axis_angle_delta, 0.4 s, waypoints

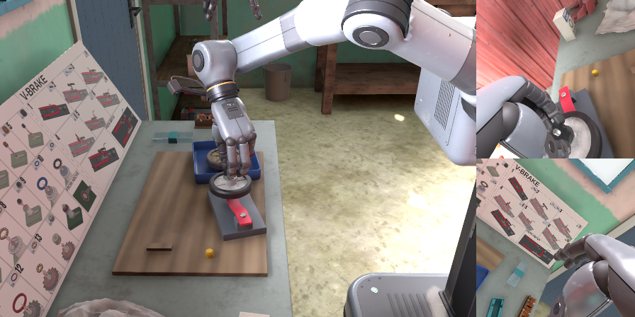R 576 -193 331, 0 0 -100, 100 0 0, 96, tips 17 -13 122, 29 106 123, 6 107 125, -18 107 121. L 571 152 104, 0 0 -100, 49 -87 0, 20, tips 16 -26 124, 25 -63 125, 6 -62 124, -13 -42 57. Camera 522 952 581, 4 -87 -49, -100 -3 -1

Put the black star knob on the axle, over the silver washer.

right position: 0.0 0.0 0.0
left position: 0.2 0.1 -0.1; rotation: 0.00 0.00 -1.00 32.1; gripper: 0.5; thumb: 0.1 -1.4 -0.3; index: -0.1 0.8 -0.3; middle: 0.0 0.5 -0.2; ring: 0.0 0.0 0.0
